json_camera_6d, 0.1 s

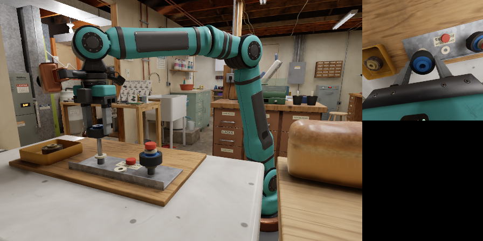R -233 23 576, 1 98 20, 92 7 -40, 57. Camera 206, -1 -98 -19
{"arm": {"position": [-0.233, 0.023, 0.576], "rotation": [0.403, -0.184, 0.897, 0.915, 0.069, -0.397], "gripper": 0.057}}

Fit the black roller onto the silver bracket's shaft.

{"arm": {"position": [-0.233, 0.037, 0.578], "rotation": [0.403, -0.183, 0.897, 0.915, 0.069, -0.397], "gripper": 0.047}}
